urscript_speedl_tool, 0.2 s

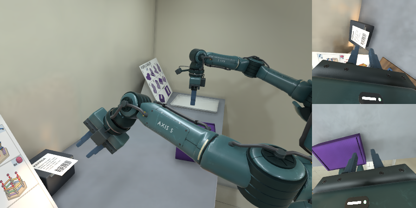R 191 316 918, 1 100 -1, 22 0 98, 40. L -179 325 499, -67 71 19, 69 70 -19, 30. Base. Camera 480, 2 35 94, 100 -5 0

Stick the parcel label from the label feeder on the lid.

speedl(in_tool([0.000, 0.000, 0.000, 0.00, 0.00, 0.00]), a=5) # right
rq_move(163) # right
speedl(in_tool([0.014, 0.054, 0.055, 0.00, 0.00, 0.00]), a=5) # left
rq_move(186) # left
set_base([0.000, 0.002, 0.00])
